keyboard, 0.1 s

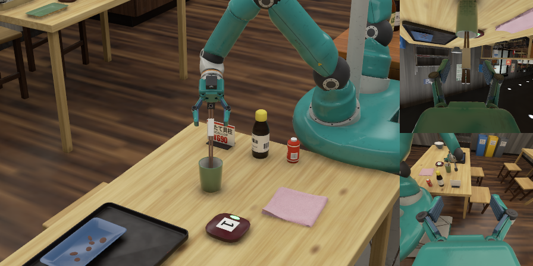R 201 654 2248, -52 31 -80, -85 -11 51, 96. L 16 847 1663, -3 50 -87, 100 0 -4, 70. Camera 1020, -1 47 88, 100 2 0

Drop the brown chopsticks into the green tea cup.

L> r12 w8
